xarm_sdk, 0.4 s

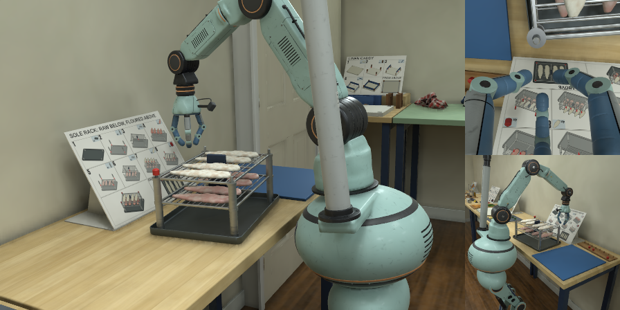R 488 -88 183, -1 0 -100, 44 90 0, 31, tips 0 -24 146, 21 12 146, -20 11 146. Base. Camera -391 1195 495, 48 -85 -23, -88 -48 -4
arm.set_servo_cartesian([487.8, -87.9, 182.5, -180.0, -0.5, 153.9])
arm.set_gripper_position(186)
arm.move_thumb(0.0, -23.5, 146.4)
arm.move_index(20.5, 11.8, 146.4)
arm.move_middle(-20.4, 11.5, 146.2)
base.move(0.0, 0.0, 0.0)

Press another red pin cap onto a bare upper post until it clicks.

arm.set_servo_cartesian([531.1, -185.2, 146.1, -180.0, -0.2, 145.0])
arm.set_gripper_position(188)
arm.move_thumb(0.0, -23.1, 146.0)
arm.move_index(20.0, 11.2, 146.0)
arm.move_middle(-20.5, 11.8, 146.1)
base.move(0.1, -0.1, 0.0)
